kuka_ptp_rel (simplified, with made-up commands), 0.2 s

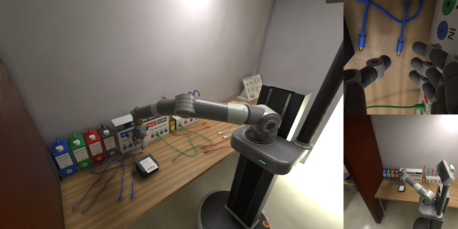R joints 31 75 -47 62 32 66 -4, 475 -600 89, -1 -11 -99, -2 -99 11, 36, tips 0 -30 176, 30 28 178, 0 29 178, -30 28 178. Torso joints 862. Base. Camera 800 276 841, -50 -72 -48, -82 58 -1

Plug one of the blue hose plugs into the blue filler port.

PTP_REL {A1 0.71, A2 1.07, A3 0.41, A4 -1.14, A5 0.43, A6 -0.44, A7 0.27}
GRIP(36.1)
